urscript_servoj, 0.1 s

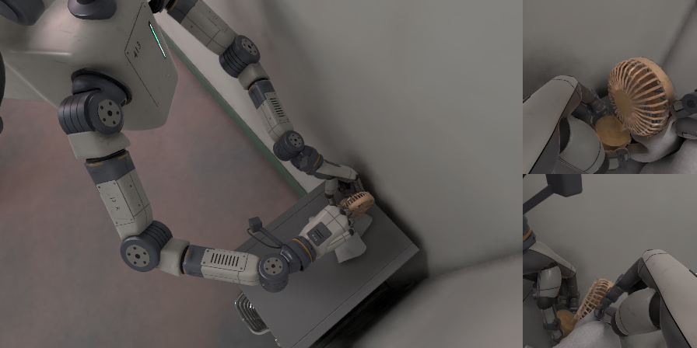R joints 20 45 -12 76 118 -49 -76, 539 -236 99, 46 47 -76, 53 54 65, 0, tips 19 38 124, 17 52 126, 6 45 63, -10 43 56, -22 42 51. L joints 47 -10 -74 49 165 39 -49, 568 -191 16, 34 -69 -64, -92 -39 -7, 24, tips 15 -19 124, 14 -71 125, 6 -45 62, -10 -43 56, -22 -42 51. Torso joints 378. Camera 440 -467 855, -12 38 -92, 99 13 -7
servoj([0.3541, 0.7832, -0.2088, 1.3283, 2.0581, -0.8552, -1.3349]) # right
rq_move(255) # right
set_thumb([0.019, 0.038, 0.124]) # right
set_index([0.017, 0.052, 0.126]) # right
set_middle([0.006, 0.045, 0.063]) # right
set_ring([-0.010, 0.043, 0.056]) # right
set_little([-0.022, 0.042, 0.051]) # right
servoj([0.8271, -0.1772, -1.2853, 0.8632, 2.8777, 0.6723, -0.8472]) # left
rq_move(191) # left
set_thumb([0.015, -0.019, 0.124]) # left
set_index([0.014, -0.071, 0.125]) # left
set_middle([0.006, -0.045, 0.062]) # left
set_ring([-0.010, -0.043, 0.056]) # left
set_little([-0.022, -0.042, 0.051]) # left
set_torso([0.378])

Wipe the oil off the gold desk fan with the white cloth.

servoj([0.4634, 0.8289, -0.3219, 1.3699, 1.9423, -0.8236, -1.1444]) # right
set_thumb([0.021, 0.077, 0.103]) # right
set_index([0.026, 0.015, 0.102]) # right
set_middle([0.006, 0.045, 0.062]) # right
servoj([0.8271, -0.1775, -1.2857, 0.8647, 2.8781, 0.6731, -0.8485]) # left
rq_move(231) # left
set_thumb([0.016, -0.042, 0.118]) # left
set_index([0.018, -0.047, 0.118]) # left
set_ring([-0.011, -0.043, 0.056]) # left
